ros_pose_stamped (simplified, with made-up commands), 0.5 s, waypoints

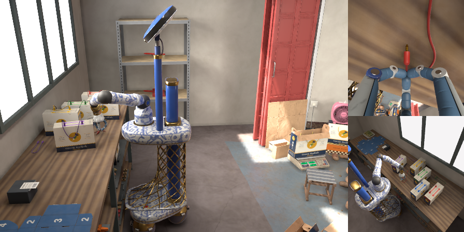R 402 -79 30, -13 -6 -99, 1 -100 6, 1, tips 0 -7 134, 8 6 134, -7 5 131. Base. Camera -29 2241 1039, -6 -93 -36, -100 7 -1
pose: {position: {x: 0.4024, y: -0.0789, z: 0.0295}, orientation: {x: 0.997, y: 0.005, z: -0.065, w: 0.030}}
gripper: {position: 0.0014}
thumb: {thumb_x: 0.0000, thumb_y: -0.0074, thumb_z: 0.1336}
index: {index_x: 0.0082, index_y: 0.0061, index_z: 0.1337}
middle: {middle_x: -0.0071, middle_y: 0.0046, middle_z: 0.1308}
base: {forward: 0.0000, left: 0.0000, turn_left: 0.000}

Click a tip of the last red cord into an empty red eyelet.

pose: {position: {x: 0.4015, y: -0.0788, z: 0.0571}, orientation: {x: 0.997, y: 0.010, z: -0.068, w: 0.034}}
gripper: {position: 0.0000}
thumb: {thumb_x: 0.0000, thumb_y: -0.0032, thumb_z: 0.1307}
index: {index_x: 0.0025, index_y: 0.0016, index_z: 0.1298}
middle: {middle_x: -0.0067, middle_y: 0.0038, middle_z: 0.1301}
base: {forward: -0.0002, left: 0.0001, turn_left: 0.000}
